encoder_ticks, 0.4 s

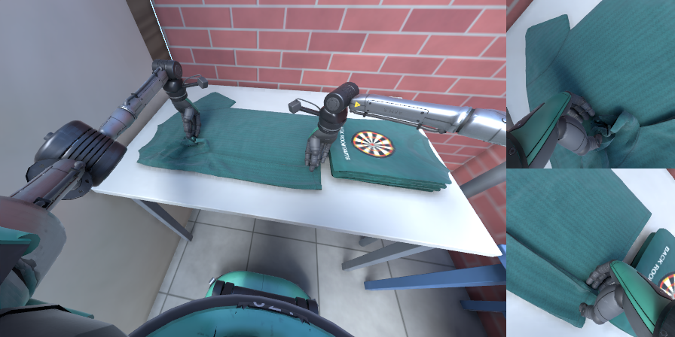R joints 95 32 -100 84 -93 76 -127, 505 -101 835, -58 1 -82, 82 0 -58, 38, tips 15 20 124, 21 73 125, 4 73 125, -13 73 122, -27 74 109. L joints 71 32 -43 47 52 -94 4, 591 344 838, -59 -1 -81, -81 -1 59, 37, tips 15 -20 124, 21 -73 125, 4 -73 125, -13 -72 122, -28 -75 109. Torso joints 229. Base. Head 10 45. Camera 140 14 1272, 59 12 -80, 17 -98 -2
3125,2415,909,3003,993,2916,599,38,15,20,124,21,73,125,4,73,125,-13,73,122,-27,74,109,2853,2409,1558,2582,2638,981,2097,37,15,-20,124,21,-73,125,4,-73,125,-13,-72,122,-28,-75,109,229,0,0,2048,2162,2559

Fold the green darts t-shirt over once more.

3133,2419,908,3011,971,2903,608,36,15,21,124,21,73,125,4,72,125,-13,73,121,-27,75,109,2878,2391,1554,2541,2631,984,2082,36,15,-21,124,21,-72,125,4,-72,125,-13,-73,122,-28,-74,109,229,0,0,2048,2162,2559
